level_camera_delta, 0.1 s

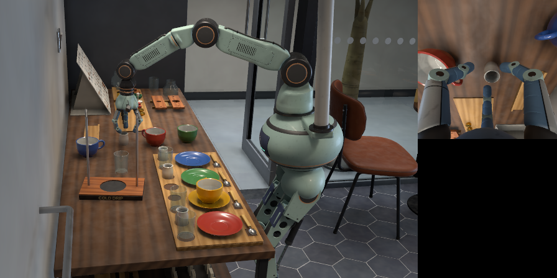R -302 754 1968, -1 100 0, -96 -1 30, 54, tips 0 -36 147, 30 17 147, -31 18 147. Base. Camera 834, 2 37 93, 100 -5 0

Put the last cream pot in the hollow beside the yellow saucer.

R484507518500501499500t500500500i500500500m500500500 B500500500
